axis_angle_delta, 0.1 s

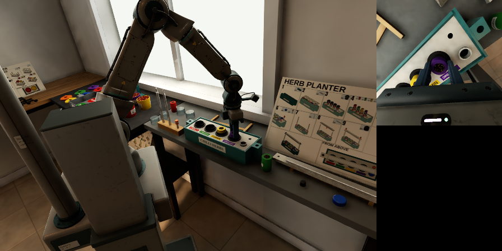R 134 -458 93, 0 -1 -100, -99 14 -1, 35. Base. Camera -617 -125 624, 85 -17 -50, -27 -95 -14

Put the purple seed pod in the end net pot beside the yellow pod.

position: 0.0 0.0 0.0; gripper: 4.6
base: 0.0 0.0 0.0
